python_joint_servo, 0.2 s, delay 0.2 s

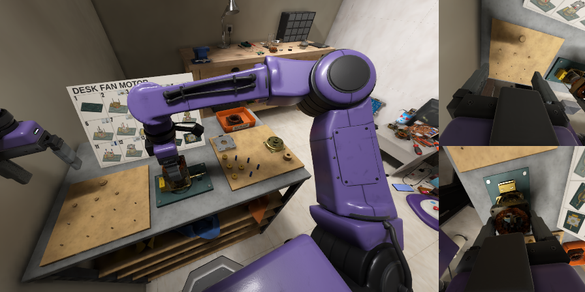R joints 134 18 67 99 -21 -95 11, 425 -8 113, 0 0 -100, 100 -7 0, 73. L joints 170 13 6 97 12 -89 34, 479 269 177, 0 0 -100, 0 -100 0, 94. Torso joints 610. Base. Head -23 46. Camera 125 -31 477, 64 -27 -72, -39 -92 0
right.servo_j([2.337, 0.314, 1.178, 1.730, -0.365, -1.664, 0.199])
right.gripper.move(0.073)
left.servo_j([2.959, 0.223, 0.109, 1.689, 0.207, -1.546, 0.591])
left.gripper.move(0.094)
torso.move(0.610)
base.move(0.000, 0.000, 0.000)
head.move(-0.401, 0.801)

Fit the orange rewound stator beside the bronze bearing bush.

right.servo_j([2.310, 0.313, 1.163, 1.756, -0.417, -1.614, 0.195])
right.gripper.move(0.063)
